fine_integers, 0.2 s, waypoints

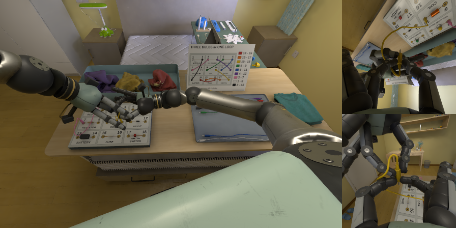R 488 79 279, 7 100 0, 100 -7 0, 5, tips 0 -13 129, 23 91 139, 0 9 130, -23 82 143. L 483 80 306, 22 -45 -87, 90 44 -1, 7, tips 0 15 145, 23 -102 130, 0 -10 147, -23 -102 130. Base. Head -19 54. Camera 124 -23 685, 55 -19 -81, -32 -95 0
48830,7880,27938,-12597,-11723,-12575,450,0,-1291,12859,2303,9090,13875,0,930,13050,-2303,8206,14254,48337,7957,30566,14095,22726,-3841,668,0,1472,14489,2303,-10181,12988,0,-966,14672,-2303,-10200,12951,0,0,0,-3229,9443

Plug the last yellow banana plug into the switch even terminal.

48836,7897,27974,-12591,-11743,-12552,720,0,-1592,12859,2303,9890,13275,0,1229,13051,-2303,9306,13654,48395,7944,30535,14042,22631,-3905,0,0,95,13933,2303,-9247,13751,0,791,13715,-2303,-9188,13802,43,-63,13,-3213,9442
